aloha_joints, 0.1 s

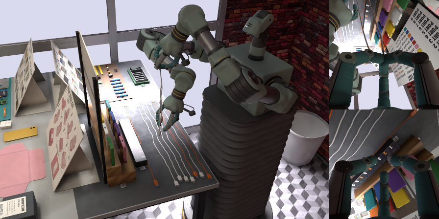R joints 107 24 -105 132 101 -96 134, 436 -62 175, 41 3 -91, 91 8 42, 29, tips 0 -23 146, 19 11 146, -19 11 146. L joints 119 14 -66 80 -119 121 70, 493 -28 506, 31 -36 -88, 80 59 4, 0, tips 0 7 134, 7 -4 133, -6 -4 133. Torso joints 368. Base. Camera 1031 943 1116, -41 -70 -59, -87 49 3
[2.070, 0.238, -1.144, 1.404, -2.081, 2.106, 1.227, 0.00, 0.000, 0.007, 0.134, 0.007, -0.004, 0.133, -0.006, -0.004, 0.133, 1.864, 0.414, -1.827, 2.297, 1.762, -1.677, 2.346, 0.21, 0.000, -0.023, 0.146, 0.019, 0.011, 0.146, -0.019, 0.011, 0.146, 0.368, 0.000, 0.000, 0.000]

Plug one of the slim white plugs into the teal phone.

[2.071, 0.238, -1.144, 1.404, -2.080, 2.107, 1.226, 0.00, 0.000, -0.004, 0.126, -0.006, 0.003, 0.123, 0.006, 0.004, 0.123, 1.839, 0.406, -1.839, 2.286, 1.658, -1.701, 2.376, 0.21, 0.000, -0.023, 0.146, 0.020, 0.011, 0.146, -0.020, 0.011, 0.146, 0.368, 0.000, 0.000, 0.000]
